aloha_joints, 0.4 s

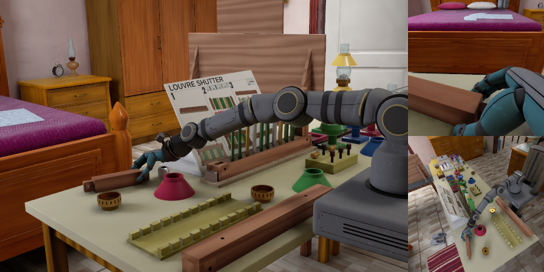R joints 0 85 24 33 11 12 18, 761 164 24, 25 66 -71, 93 -36 0, 42, tips 13 12 104, 20 66 106, 5 67 105. Torso joints 518. Base. Camera -262 1007 479, 64 -72 -25, -75 -66 -3
[0.004, 1.480, 0.413, 0.582, 0.191, 0.203, 0.307, 0.52, 0.013, 0.012, 0.104, 0.020, 0.066, 0.106, 0.005, 0.067, 0.105, 0.518, 0.000, 0.000, 0.000]

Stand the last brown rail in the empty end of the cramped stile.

[0.004, 1.485, 0.414, 0.574, 0.191, 0.207, 0.305, 0.41, 0.013, 0.018, 0.104, 0.020, 0.061, 0.106, 0.005, 0.062, 0.105, 0.518, 0.000, 0.000, 0.000]
